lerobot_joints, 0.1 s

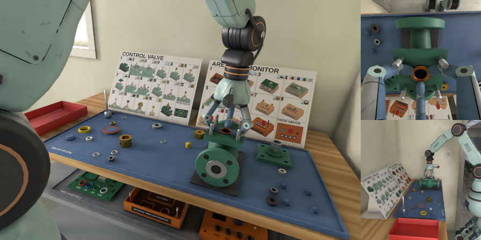R joints 25 18 106 5 50 -89, 409 -197 989, -1 0 -100, 49 87 0, 34, tips 0 -26 132, 21 12 133, -21 12 133. Torso joints 270. Base. Camera -106 -242 1238, 86 30 -41, 36 -93 6
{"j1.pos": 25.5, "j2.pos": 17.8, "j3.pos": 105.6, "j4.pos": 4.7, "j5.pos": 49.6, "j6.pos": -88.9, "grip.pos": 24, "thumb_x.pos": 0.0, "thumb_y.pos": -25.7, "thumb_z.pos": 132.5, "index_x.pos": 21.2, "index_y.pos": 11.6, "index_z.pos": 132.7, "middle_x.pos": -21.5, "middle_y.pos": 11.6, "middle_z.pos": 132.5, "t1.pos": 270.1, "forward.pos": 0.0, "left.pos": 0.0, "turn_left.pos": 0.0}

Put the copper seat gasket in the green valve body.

{"j1.pos": 25.5, "j2.pos": 17.8, "j3.pos": 105.7, "j4.pos": 4.8, "j5.pos": 49.5, "j6.pos": -89.0, "grip.pos": 23, "thumb_x.pos": 0.0, "thumb_y.pos": -25.7, "thumb_z.pos": 132.5, "index_x.pos": 21.2, "index_y.pos": 12.1, "index_z.pos": 132.7, "middle_x.pos": -21.5, "middle_y.pos": 12.1, "middle_z.pos": 132.5, "t1.pos": 270.1, "forward.pos": -0.3, "left.pos": -0.1, "turn_left.pos": 0.0}
